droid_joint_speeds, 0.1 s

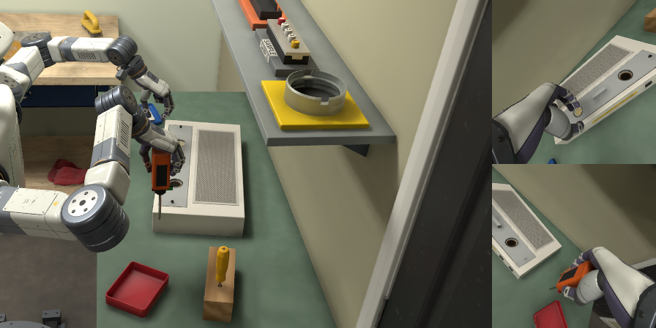R joints 113 39 -83 121 -99 89 -106, 472 -79 302, 1 0 -100, 99 15 1, 35, tips 19 22 124, 20 73 125, 4 72 125, -12 70 121, -28 68 109. L joints 66 79 -50 120 78 -72 27, 495 335 203, 1 0 -100, -97 23 -1, 29, tips 15 -25 124, 24 -69 126, 6 -69 125, -10 -40 66, -21 -39 59. Torso joints 649. Base. Camera 355 -1291 1179, 22 79 -57, 98 -19 10

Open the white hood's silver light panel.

[0.08, 0.64, 0.09, 0.42, 0.14, 0.25, 0.13, 0.79, 0.000, 0.000, 0.000, 0.000, 0.000, 0.000, 0.000, 0.000, 0.000, 0.000, 0.000, 0.000, 0.000, 0.000, 0.000, 0.01, -0.29, -0.07, -0.03, -0.31, -0.09, 0.23, 0.70, 0.000, 0.000, 0.000, 0.000, 0.000, 0.000, 0.000, 0.000, 0.000, 0.000, 0.000, 0.000, 0.000, 0.000, 0.000, 0.000, 0.000, 0.000, 0.00]
